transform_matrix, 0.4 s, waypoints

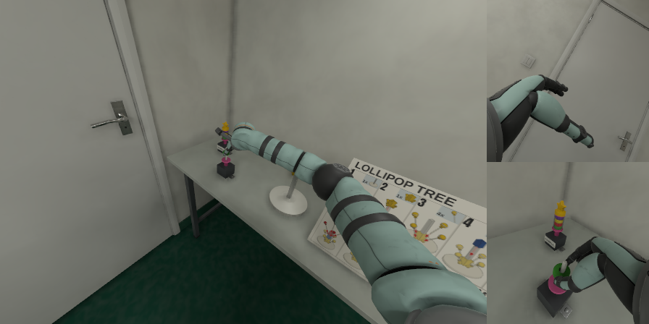R 766 -245 124, 36 37 -86, 72 -69 1, 14, tips 12 21 104, 13 58 105, 5 38 53. L 258 486 299, 88 -48 0, -44 -80 -41, 81, tips 13 10 103, 18 -89 104, 3 -89 105. Base. Head -24 24. Camera 193 -37 506, 73 -37 -58, -40 -91 9
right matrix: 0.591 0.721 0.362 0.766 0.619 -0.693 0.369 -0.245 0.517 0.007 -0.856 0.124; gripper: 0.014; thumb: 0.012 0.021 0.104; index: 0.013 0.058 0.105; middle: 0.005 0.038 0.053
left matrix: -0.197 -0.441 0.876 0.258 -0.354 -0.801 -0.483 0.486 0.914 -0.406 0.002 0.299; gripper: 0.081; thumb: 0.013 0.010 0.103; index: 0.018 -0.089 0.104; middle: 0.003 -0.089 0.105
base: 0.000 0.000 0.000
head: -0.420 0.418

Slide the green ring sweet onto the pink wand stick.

right matrix: 0.591 0.720 0.363 0.767 0.619 -0.694 0.368 -0.247 0.517 0.007 -0.856 0.097; gripper: 0.000; thumb: 0.013 0.033 0.101; index: 0.014 0.047 0.102
left matrix: -0.198 -0.440 0.876 0.258 -0.355 -0.801 -0.483 0.485 0.914 -0.407 0.002 0.299
